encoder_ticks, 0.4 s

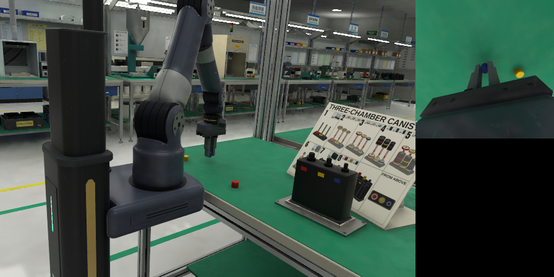R joints -26 35 106 0 40 -64, 397 163 35, 0 0 -100, -100 0 0, 16. Torso joints 464. Base. Camera -428 -757 413, 64 73 -25, 76 -64 7
1753,2441,3251,2045,2500,1323,16,464,0,0,2048

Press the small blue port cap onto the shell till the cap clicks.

1852,2318,3279,2045,2597,1225,8,464,0,0,2048
